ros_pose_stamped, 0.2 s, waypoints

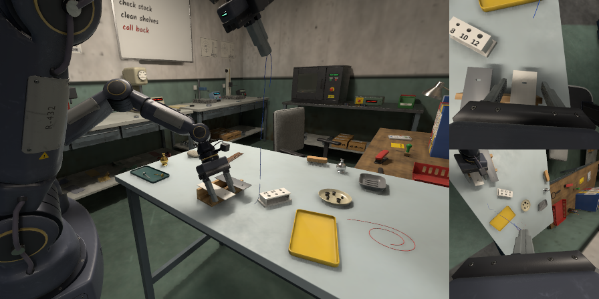R 544 -309 482, 54 -11 -83, 83 -7 55, 0. L 550 -146 43, 3 -50 -87, -100 -7 1, 74. Base. Camera 119 -660 425, 62 72 -31, 76 -65 -2
right_pose: {position: {x: 0.5441, y: -0.3086, z: 0.4820}, orientation: {x: 0.712, y: 0.641, z: 0.170, w: 0.233}}
right_gripper: {position: 0.0000}
left_pose: {position: {x: 0.5502, y: -0.1460, z: 0.0433}, orientation: {x: 0.707, y: -0.658, z: 0.187, w: 0.179}}
left_gripper: {position: 0.0738}
base: {forward: 0.0000, left: 0.0000, turn_left: 0.000}

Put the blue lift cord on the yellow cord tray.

right_pose: {position: {x: 0.5622, y: -0.3640, z: 0.4720}, orientation: {x: 0.700, y: 0.636, z: 0.171, w: 0.276}}
left_pose: {position: {x: 0.5500, y: -0.1432, z: 0.0493}, orientation: {x: 0.706, y: -0.658, z: 0.189, w: 0.179}}
base: {forward: 0.0007, left: -0.0003, turn_left: 0.000}
